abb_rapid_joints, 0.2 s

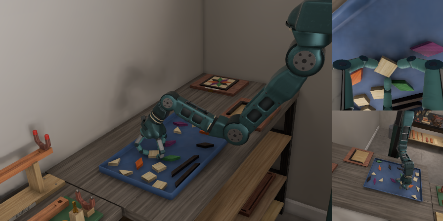R joints -12 28 86 13 -77 162, 576 128 11, 0 0 -100, -85 -52 0, 48, tips 0 -32 136, 28 16 137, -28 16 137. Torso joints 664. Base. Camera -191 1090 791, 53 -73 -43, -82 -57 -5
MoveAbsJ [-11.9,28.4,86.3,12.7,-76.7,161.7], vmax, fine, tool0;
g_MoveTo 48.1;
Set_thumb [0.0,-32.4,136.4];
Set_index [28.0,16.2,136.6];
Set_middle [-28.0,16.2,136.7];
Set_torso [663.7];
Set_base [0.0,0.0,0.0];

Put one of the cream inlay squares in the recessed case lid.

g_MoveTo 27.8;
Set_thumb [0.0,-27.5,136.4];
Set_index [23.6,12.9,136.6];
Set_middle [-24.1,14.2,136.7];
